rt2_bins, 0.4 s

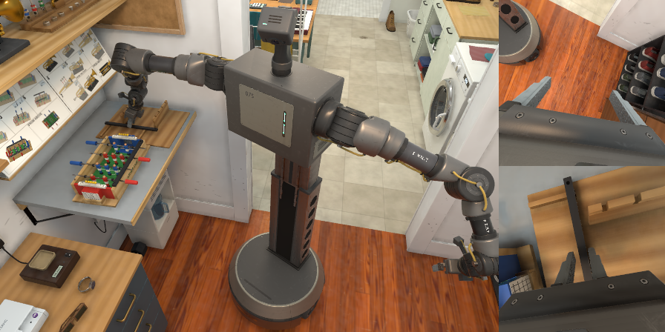R 164 -825 996, 18 -38 -91, -90 -44 0, 26. L -67 710 902, -41 -17 -90, -54 84 9, 110. Base. Camera 893 562 2074, -55 -46 -70, -63 78 -2

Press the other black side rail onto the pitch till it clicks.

0 129 125 122 128 128 128 195 128 128 128 128 128 128 0 128 128 128
